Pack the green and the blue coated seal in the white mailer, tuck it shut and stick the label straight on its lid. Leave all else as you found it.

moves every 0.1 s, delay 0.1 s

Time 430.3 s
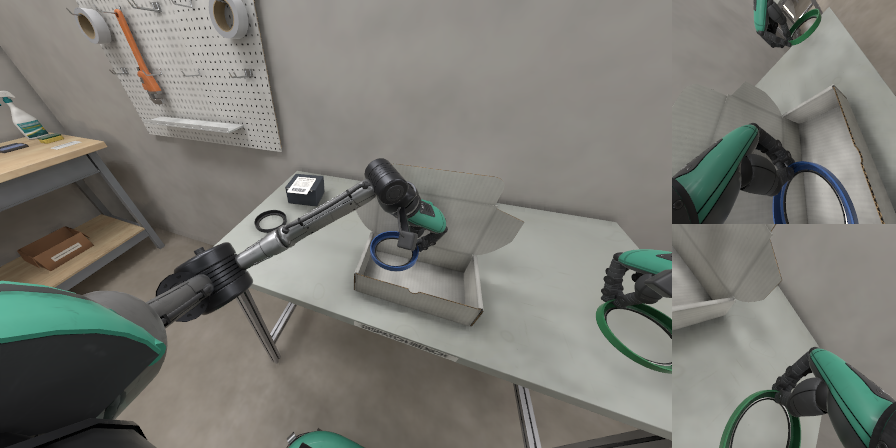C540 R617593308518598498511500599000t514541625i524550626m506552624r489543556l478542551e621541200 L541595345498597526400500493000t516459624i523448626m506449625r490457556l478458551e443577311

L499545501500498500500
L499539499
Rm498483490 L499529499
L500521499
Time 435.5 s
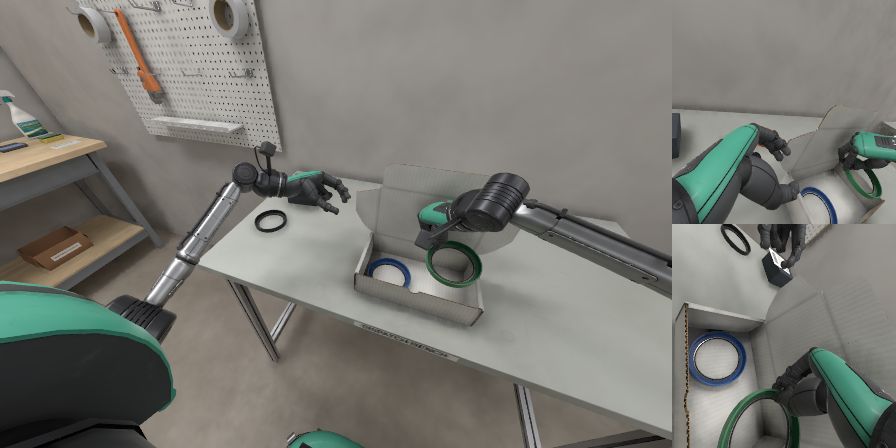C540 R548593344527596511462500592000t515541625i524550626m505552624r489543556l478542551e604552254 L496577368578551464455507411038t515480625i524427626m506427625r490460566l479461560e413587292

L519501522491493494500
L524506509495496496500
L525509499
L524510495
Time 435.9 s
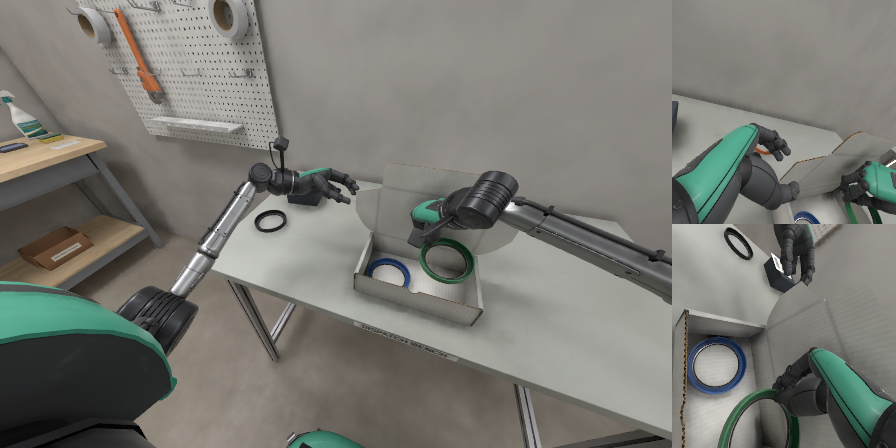C540 R546593345527596512460500592000t515541625i524551626m506553625r489543556l478542551e602552256 L504578375585540466463500407038t515480625i524427626m506427625r490460566l479461560e420587296

L518508495
L510504497
hold
hold
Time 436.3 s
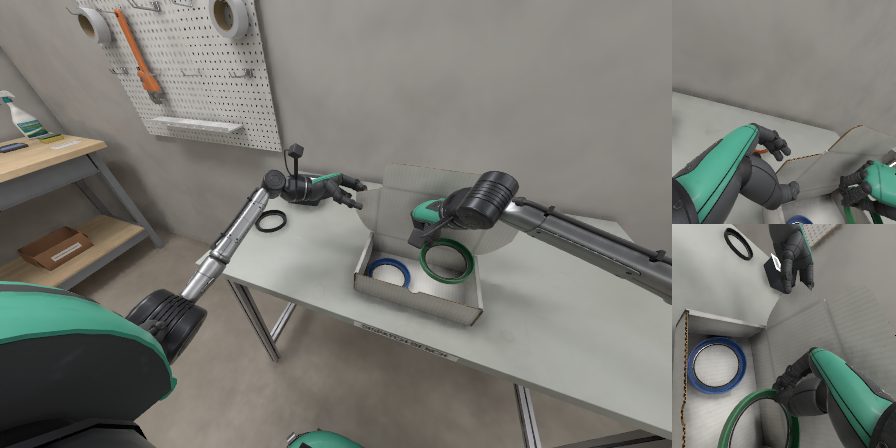C540 R546593345527596512460500592000t515541625i524551626m506553625r489543556l478542551e602552256 L510581374585540466463500407038t515480625i524427626m506427625r490460566l479461560e424589295

hold
R498515496 L498500498t500495500i500506500m500505500
R497531493500499499500 L497501497500499500500
R497544493e499516495 Lt500495500i500507500m500505500
R499544497e497515496 Lt500495500i500507500m500505500
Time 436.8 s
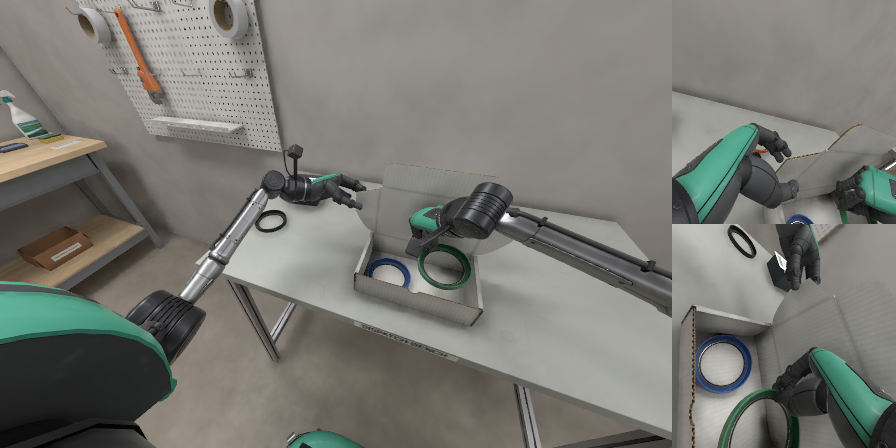C540 R545599344527596512460500592000t515541625i524551626m506553625r489543556l478542551e602555255 L509581373585540467464500407031t515476625i524431626m506431625r490460566l479461560e423589295

R500538499 Lt500495500i500507500m500505500
R499528500 Lt500495500i500507500m500505500
R499521500 Lt500495500i500507500m500505500
R500517500 Lt500495500i500507500m500505500
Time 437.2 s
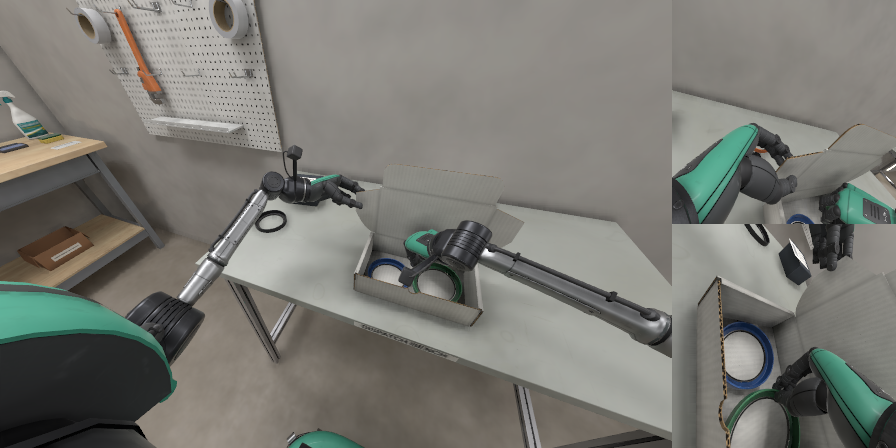C540 R545615343527595512460500591000t515541625i524551626m506553625r489543556l478542551e601561254 L509581373585540467464500407018t515471625i524439626m506437625r490460566l479461560e423589295

R501510499 Lt500495500i500507500m500505500
Lt500495500i500506499m500505500
R500501499i493477488m498481488 Lt499495500i499503499m500505500
Lt499495500m500506500
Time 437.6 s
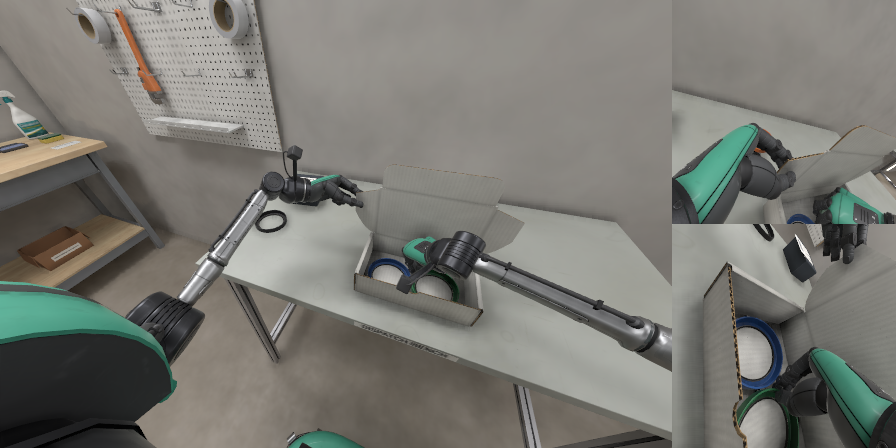C540 R545619343527596512460500591000t514542624i524551626m506554626r489543556l478542551e600562254 L509581373585540467464500407005t516465625i524447626m506443626r490460566l479461560e423589295

Lt500499499i499502499m500501499
Rt506525489i496488495m498490495 Lt502482493i497511496m499507496r500499498l500499498
Rt499500500i499500500m499500500 Lt505467483i495519492m499514491r500500497l500500497
Rt500499500i500501500m500501500 L500500500t506459475i494524488m498519488r500500497l501500497
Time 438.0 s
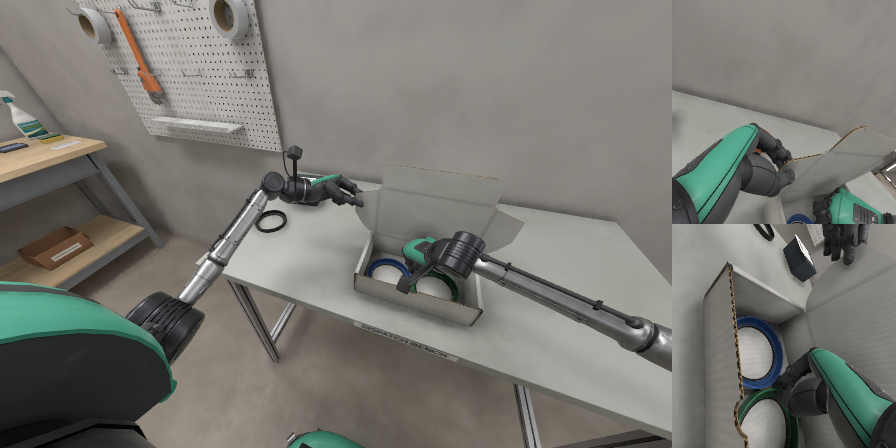C540 R545619343527596512460500591000t514542624i524551626m507554626r489543556l478542551e600563254 L509581373585540467464500407000t515462624i523448626m506447625r490460566l479461559e423589295

Rt501499500i501502500m501502500 Lr500500497l501500497
Rt501499499m500502499 Lt506459475r500500497
Rt501499499i500503500m500503500 Li493523487r500500497l500500498
Rt501492499i501509499m500507499r500499502l500499503 Lr500500497l500500498
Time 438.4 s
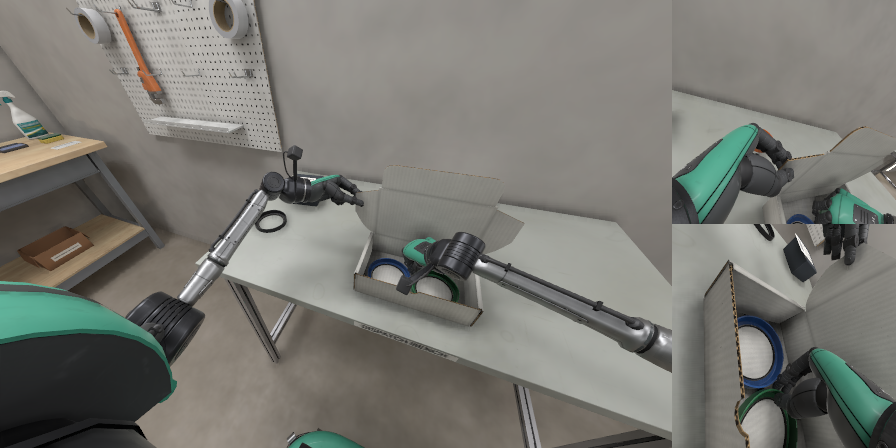C540 R545619343527596512460500591001t514539625i524553626m506556626r489543556l478542551e600563254 L509581373585540467464500407000t515460624i524449626m507448624r491460561l479461555e423589295

Rt501487500i500517499m500512500r500498506
Rt500487500i500520498m500512499r500499505l501498506 Lt506460475r500499497l500499498
Ri499517498m500506500l501499504
Ri498509499r500500502l500500503
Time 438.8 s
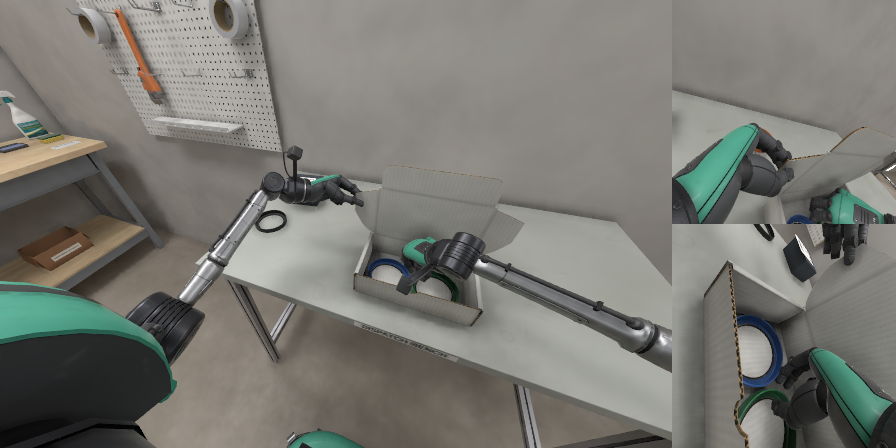C540 R545619343527595512460500591026t515528624i524568625m506568625r490541561l478540554e600563254 L509581373585540467464500407000t515460624i524449625m507448624r491460558l479460553e423589295

Ri500498501r500500502l500500502 Lr499499499l500499499
R500494499i500493502
R499483496r500500502
R498468492500501501500l501500501 Lm498517489r500498499l500499499
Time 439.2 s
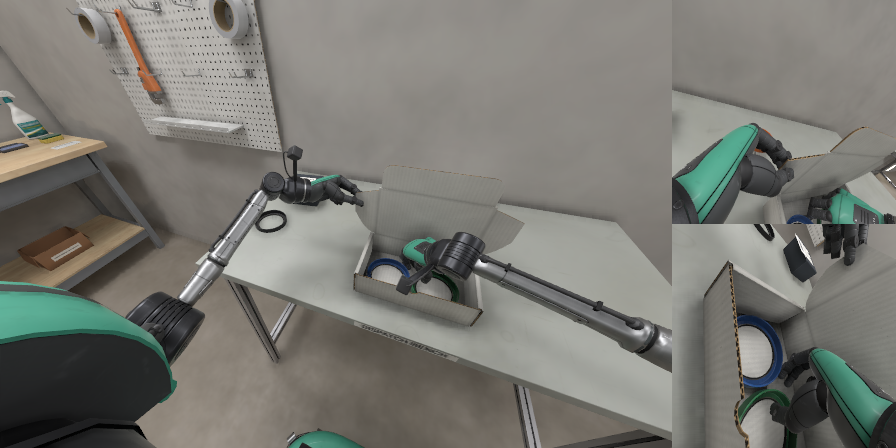C540 R545619343527595512460500591032t515524624i524573625m506569625r490541563l478540558e600562254 L509581373585540467464500407000t515460624i524449626m507448624r490459557l478459552e423589294

R498456489500503501500r500500502e509482499
R498447490500506503500r500499501e508479501
R499443494500511504500l500499501e504479505
R500443497499515506500r500499501e499481509
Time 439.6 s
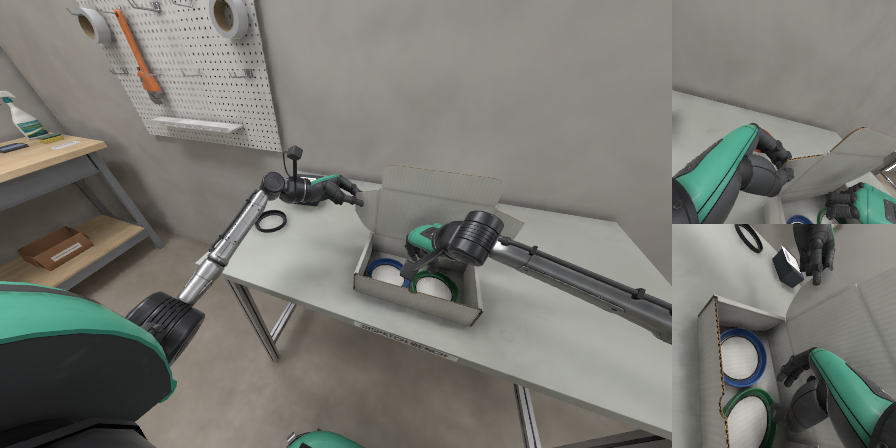C540 R544603340526596511463499593031t515524624i523570625m506569625r490541565l479540559e604556253 L509581373585540467464500407000t515460624i524449626m506448624r490457556l478458551e423589295

R500444499499518507500e497481511
R500446500499519508500
R500449500499519507500
R501452501499518507500
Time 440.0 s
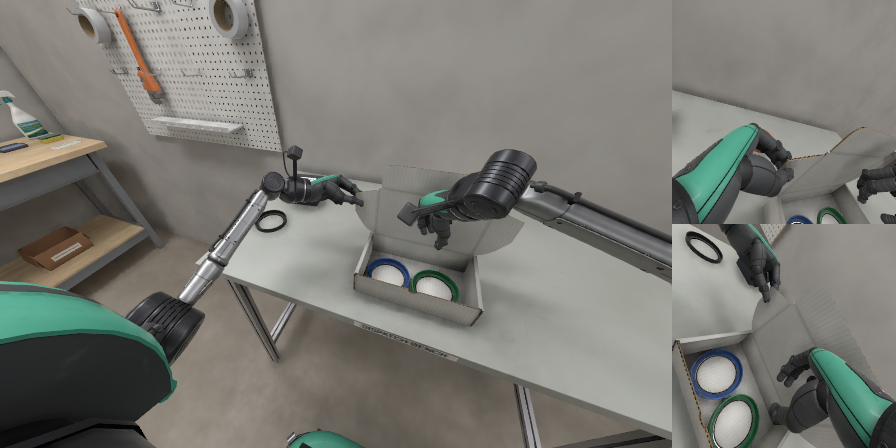C540 R544580339518598506486497599031t515524624i523570625m506569625r490540566l478539560e603549257 L509581373585540467464500407000t515460624i524449626m506448624r490457556l478458551e423589295

R501453501500518507500
R501452501500519507500
R501452501500519507500e489476513
R503455507499517507500e488475513
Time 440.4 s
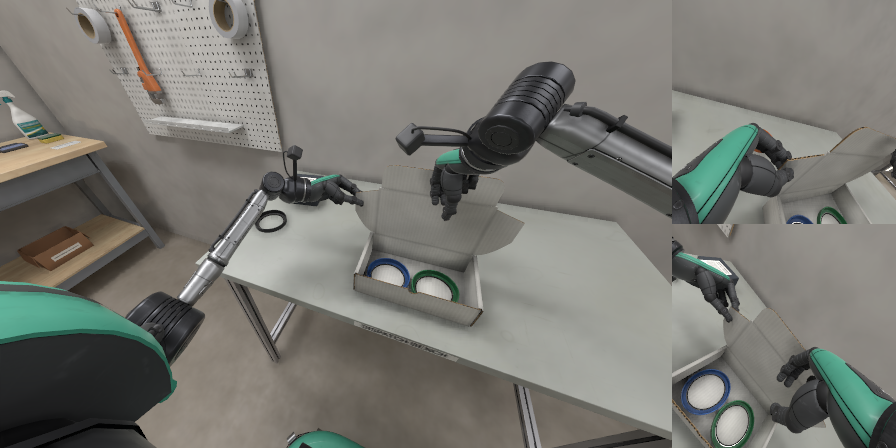C540 R545561339509600502513497599031t515524624i523570625m506569625r490540566l478539560e599542262 L509581373585540467464500407000t515460624i524449626m506448624r490457556l478458551e423589295

R508460517500516506500
R512473529500512504500
R515491539500506502500 Lt506461476i493524487m499517490
R514510536
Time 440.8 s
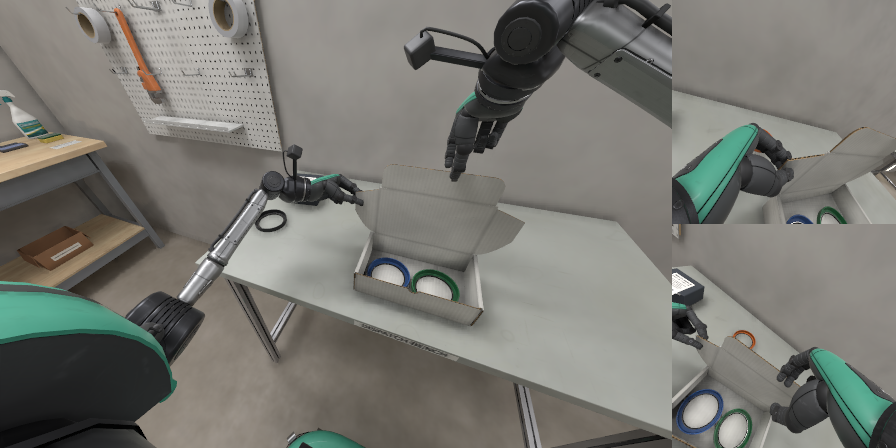C540 R547545345501600500534500594031t515524624i523570625m506569625r490540566l478539560e594532267 L509581373585540467464500407000t515460624i524449626m506448624r490457556l478458551e423589295

R510524523
R505530510
R502531503
R501523500
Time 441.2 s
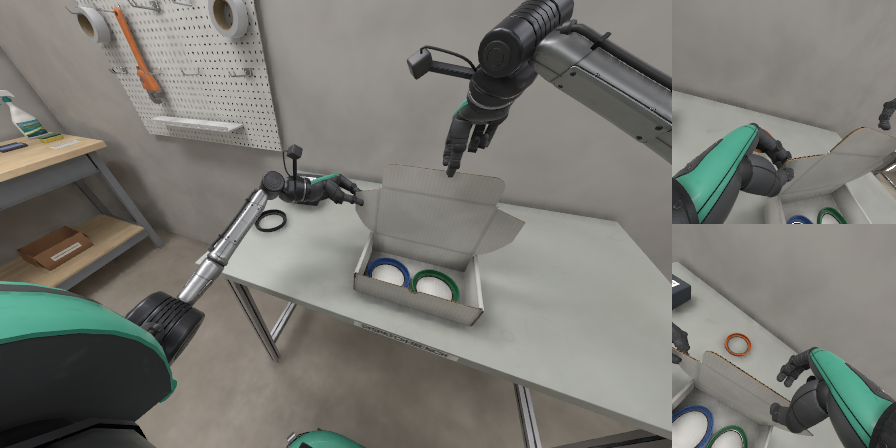C540 R551552356500600499535501593031t515524624i523570625m506569625r490540566l478539560e591535269 L509581373585540467464500407000t515460623i524449626m506448624r490457556l478458551e423589294

hold
hold
R499500500
hold
hold
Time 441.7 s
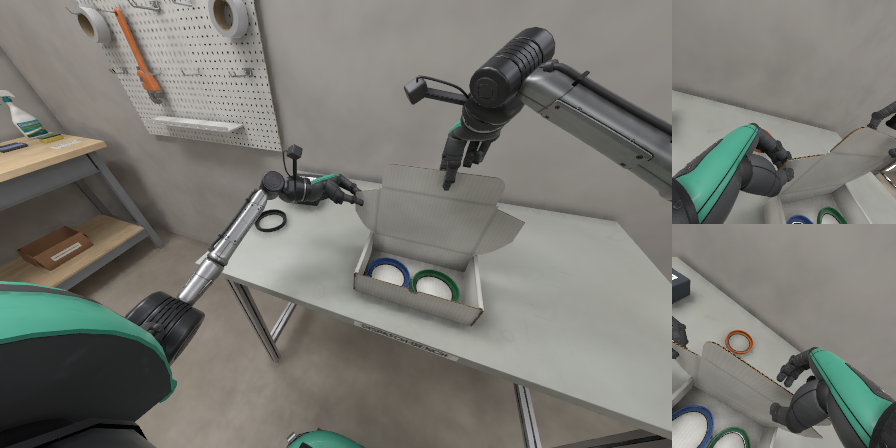C540 R551558356500600500535500594031t515524624i523570625m506569625r490540566l478539560e592538269 L509581373585540467464500407000t515460623i524449626m506448624r490457556l478458551e423589295

Li493525486
Rt500504500i500495500m500495500
hold
Ri500495500m500495500
Rt500503500i500495500m500495500
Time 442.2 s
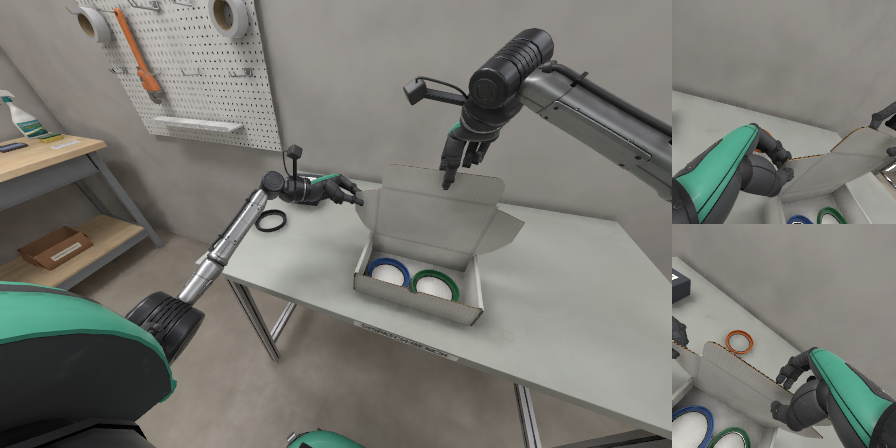C540 R551558356500600500535500594023t515527624i523565625m506565625r490540566l478539560e592539269 L509581373585540467464500407000t515460624i524449626m506448624r490457556l478458551e423589295

Rt500503500i500495500m500495500
Rt500503500i500495500m500495500
Rt500503500i500495500m500495500
Rt500503500i500495500m500495500
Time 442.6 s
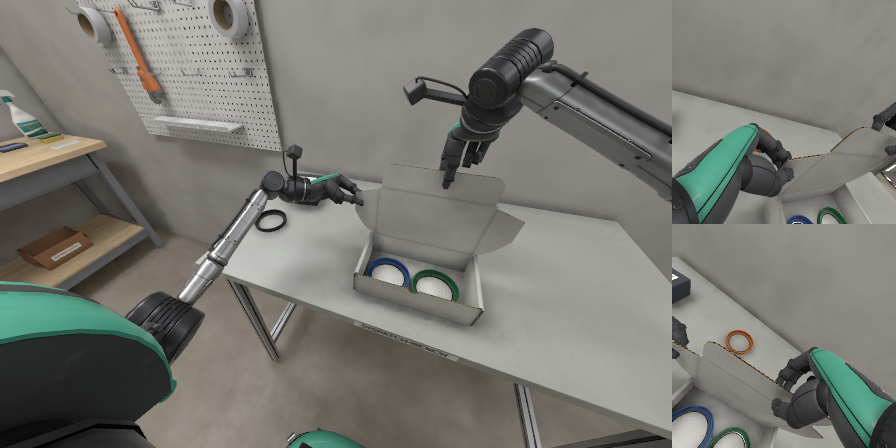C540 R551558356500600500535500594014t515530624i523560626m506559625r490540566l478539560e592539269 L509581373585540467464500407000t515460624i524449626m506448624r490457556l478458551e423589295

Rt500504500i500495500m500495500
Rt500504500i500494500m500495500
Rt500504501i500495500m500495500
Rt500504500
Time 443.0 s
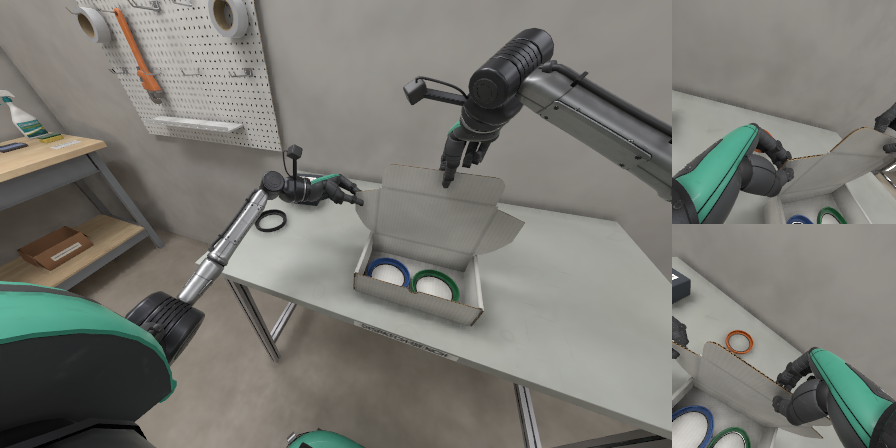C540 R551558356500600500535500594004t515535624i524553626m506553626r490540566l478539560e592539269 L509581373585540467464500407000t515460624i524449626m506448624r490457556l478458551e423589295

Rt500505500m500499499
Rt501509497i499495498m499495497
Rt503525489i497487494m498487493r500500497l501501498
Rt505538478i494479489m498480487
R499499498503500499500t506542475i493478488m498479486r500500497l501501497
R497498495508500497500r500500497l501500497e509500493
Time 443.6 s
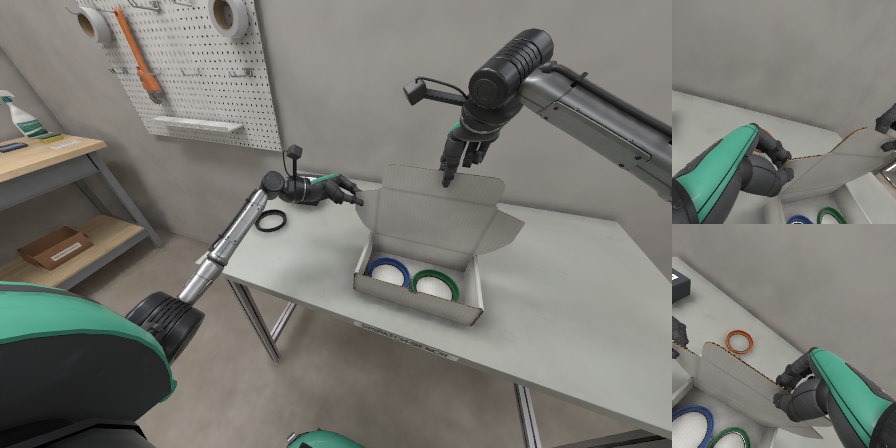C540 R551558356500600500535500594000t515538624i524550625m506550625r490540564l479539558e592539269 L509581373585540467464500407000t515460624i524449626m506448624r490457556l478458551e423589295

R496498492512500495500
R496499491515500494500i493478488r500500497l500500498
R496501490516500494500r500501497l500500498
R496502491517500494500
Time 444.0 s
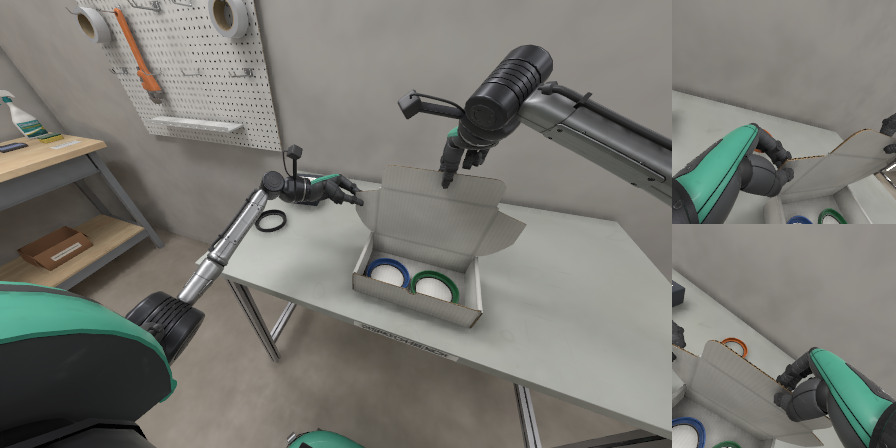C540 R550558354506599515535484592000t515539624i524550625m506550625r490540561l479539555e596540265 L509581373585540467464500407000t515460624i524449626m506448624r490457556l478458551e423589295

R496502491517500493500t506540476i493477488r500501497l500501498
R496503492517500493500
R496504492517500493500
R497506493517500493500i493476487m498479486r500501499l500501498
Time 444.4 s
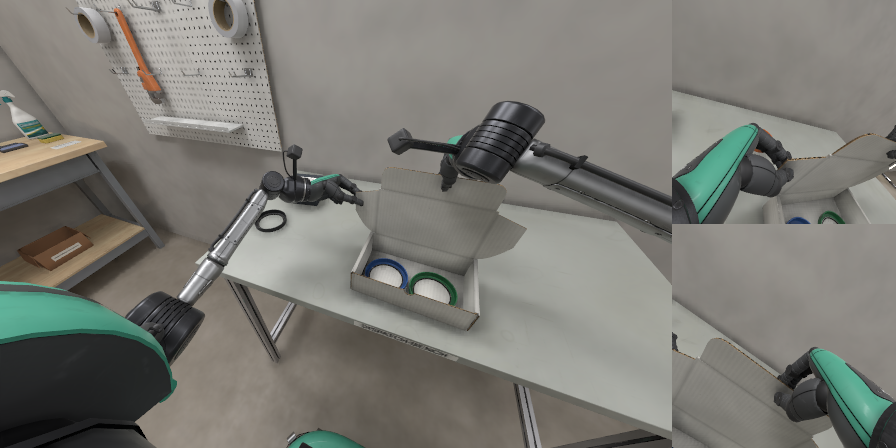C540 R549558351515591538532459585000t515540623i524551626m506551625r490541558l478540553e600544261 L509581373585540467464500407000t515460624i523449625m506447625r490457556l478458551e423589295

R497507493516500493500e506508491
R498508494516500493500e505508492
R498509494517500493500t506539477r500501499e503510493
R499511495517500493500e502513494
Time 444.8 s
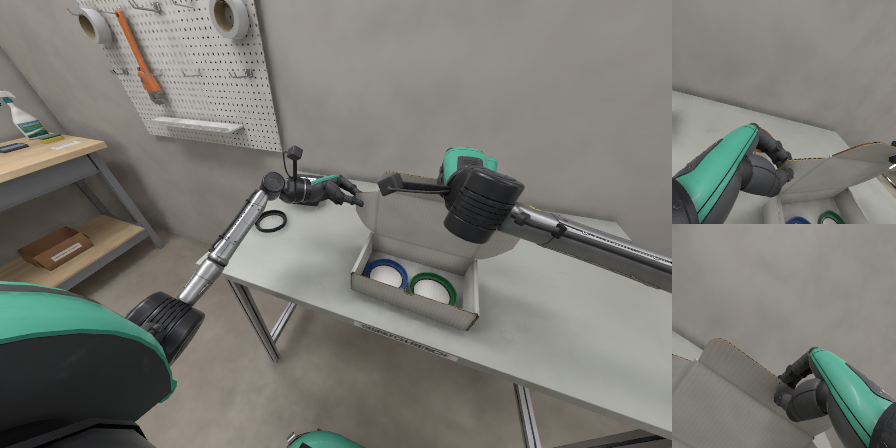C540 R548559349522578558527438573000t515540623i524551626m506551625r490542557l478541551e603547257 L509581373585541467464500407000t515460623i523450625m506447625r490457556l478458551e423589295

R499512496517500493500e501513495
R500513497517500493500
R500513498515500494500
R500513499513501495500t506538477i493475486
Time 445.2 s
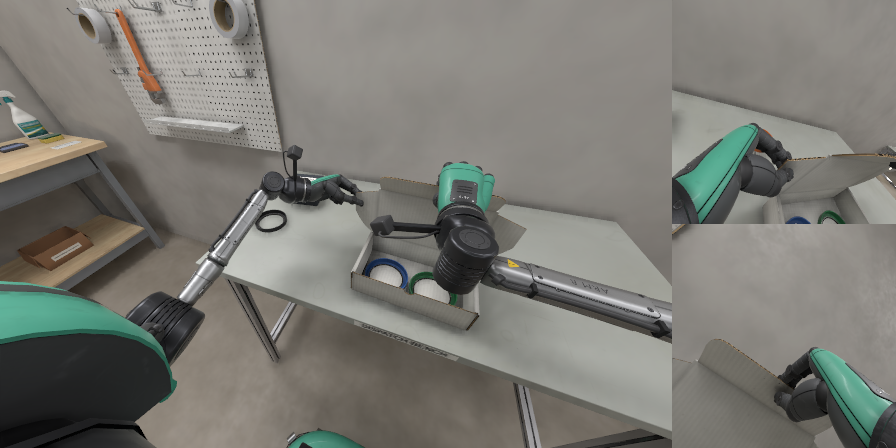C540 R547561347528559575521419555000t515540623i524552626m506551625r490543556l478541551e604552255 L509581373585540467464500407000t515460623i523449625m506447625r490457556l478458551e423589295

R501511500509501496500
hold
hold
hold
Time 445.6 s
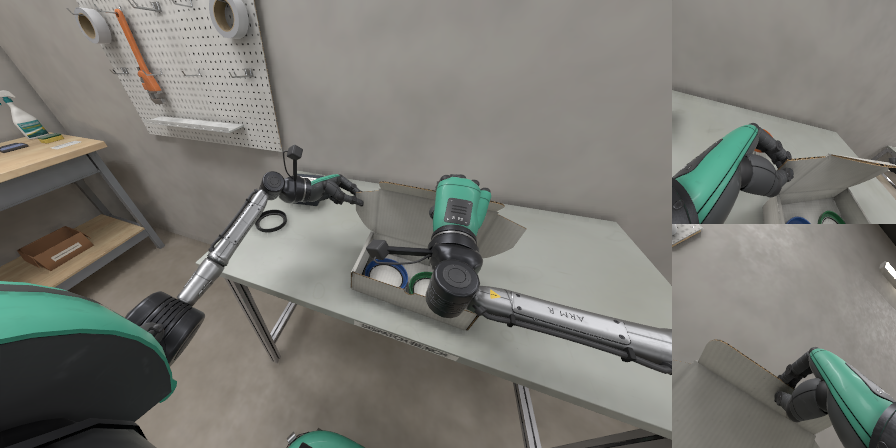C540 R546562346531547583517411543000t515541623i524552626m506551625r490543556l478541551e603555255 L509581373585540467464500407000t515460623i523449625m506447625r490457556l478458551e423589295

R501507500t502520491i496486494m499488493
R500507496t500499500i500499500m500499500
R499511495i500501500m499500500
R500514496497500500500t500498500i501500499m499500499
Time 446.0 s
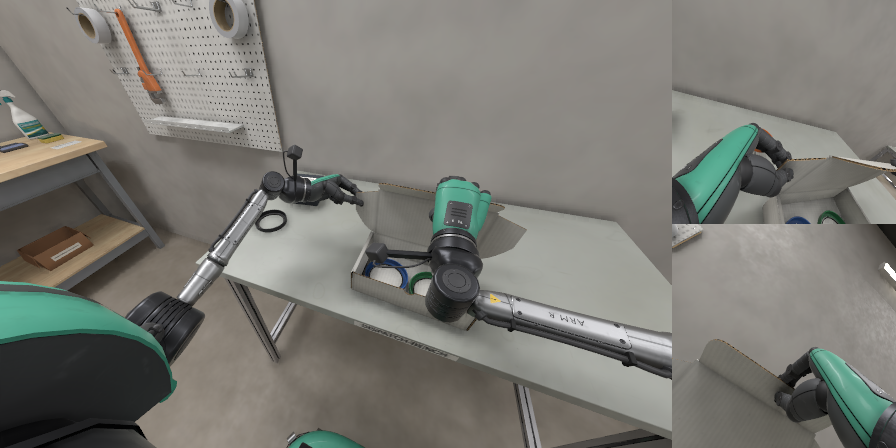C540 R546562344531547583517411543000t515540623i524554627m507553626r490543556l478541551e603556254 L509581373585540467464500407000t514460624i523450625m506447625r490457556l478458551e423589295

R500517497t500497500i500500499m499500499e500502499
R500516497497501501500t500497500i499500499m500501499
R500517497496501501500t500491501i499508499m500508499r500499502l500499503
R500519499496500501500t500486501i499514498m500513497r500498508
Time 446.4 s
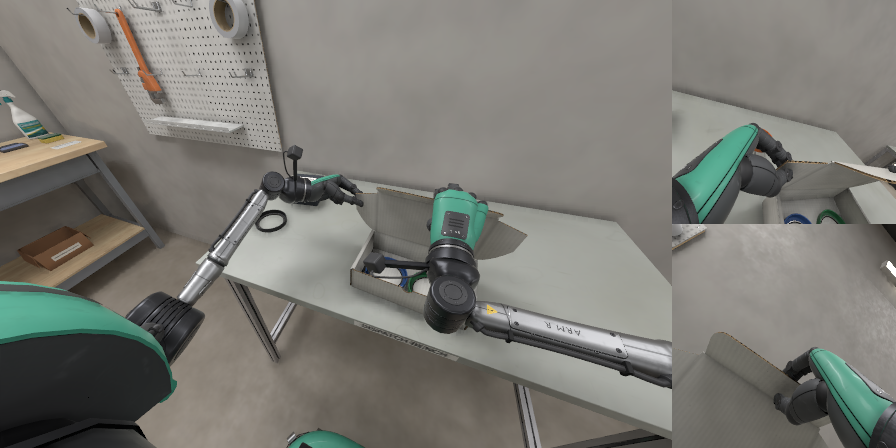C540 R545566342531548582517412545008t515537623i525560627m506560627r490543556l478541551e603557254 L509581373585541467464500407000t514460623i523451625m506446625r490457556l478458551e423590295

R502520500496500501500t500482501i498518497m500517496r500499507l501498506
R502520502496500502500t500488501i498513496m500513496r500499505l501499504
R502519502496500502500t500495500m500507497r500500506l500500502
R502517502t500499500r500499505l500500502 Lt509461477i493524486
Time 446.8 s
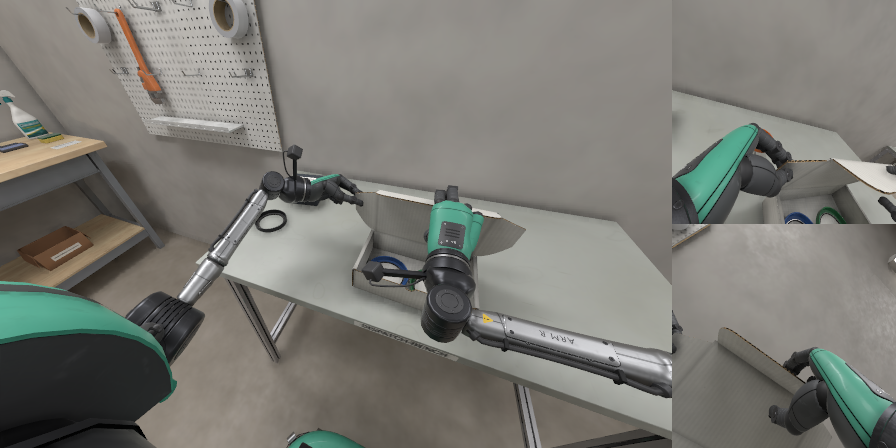C540 R545572341530552580518415549046t515520624i523581623m506580623r490541565l479539557e603559253 L509581373585541467464500407000t514460623i523450625m506447625r490457556l478458551e423589295

R502517503497500501500i500497500m500498500r500499505
R503517504i500493500m500493500l501499502
R503517505i500490501m500490501e499501500
R503516505i500489501m500488501r500500498l500500501
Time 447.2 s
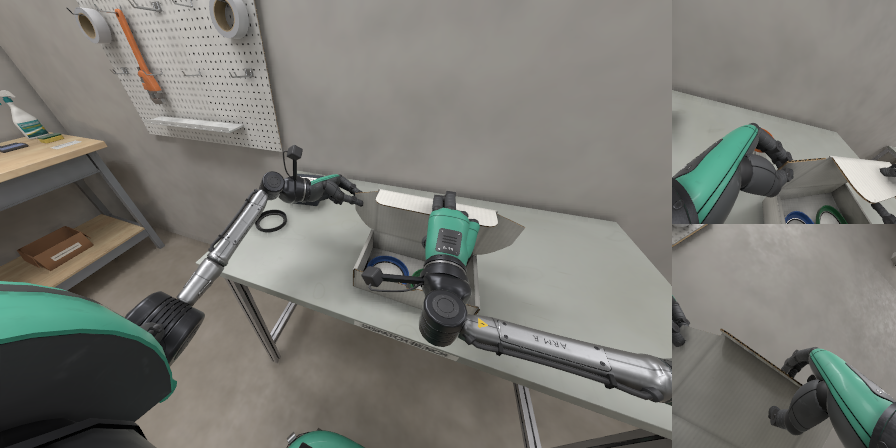C540 R545576341530553579519415549050t515519624i522584623m506585623r490540570l479539559e602561253 L509581374585541467464500407000t514460624i524450625m506447625r490457556l478458551e423589295

R503512505i500489501m500487501r500501497
R503508503i501490501m500486500
R500496497i501491501m500486500r500500498
R498483491497500501500m500486499
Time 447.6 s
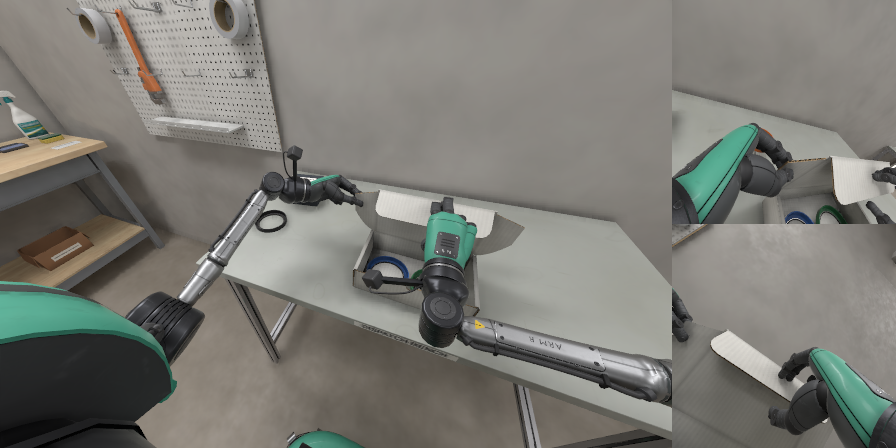C540 R545578342530553579519415550042t515519624i523574625m507578625r490541567l478539559e602561253 L509581374585541467464500407000t514460624i524450625m506447625r490457556l478458551e423589295

R496466485492501503500i500496500m499490499e505485502
R496457481488500505500i500499500e507479502
R506459483487498509500i500502500m500499499e515479490
R521470487489495514500i500505500m500506500e524482472
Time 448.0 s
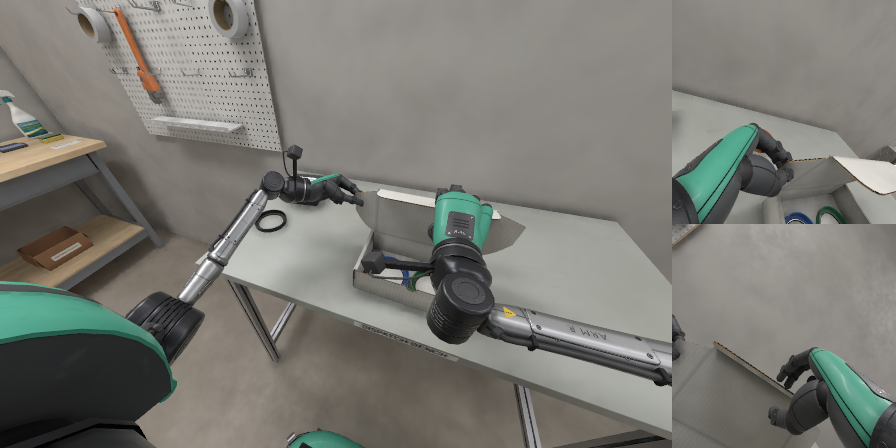C540 R543565335526563573523422559034t515519624i524569625m506566624r490540567l478539559e604556253 L509581373585540467464500407000t515460624i524450625m506447625r490457556l478458551e423589294

R534479492492494517500m501507501e530484456
R540486494495493518500m500506501e530486446
R543489496496493518500e525485442
R543491496496493519500e520484441
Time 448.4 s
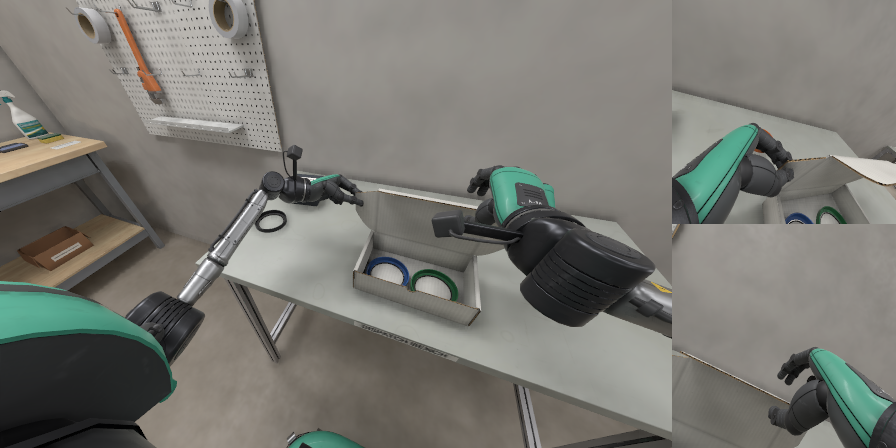C540 R556557332505574567534436569040t515519624i524574625m506574625r490540567l478539559e615549237 L509581373585540467464500407000t515460624i524450625m506447625r490457556l478458551e423589295

R542489496496493519500
R542490496496493519500
R542490497495493519500
R542491497495492519500
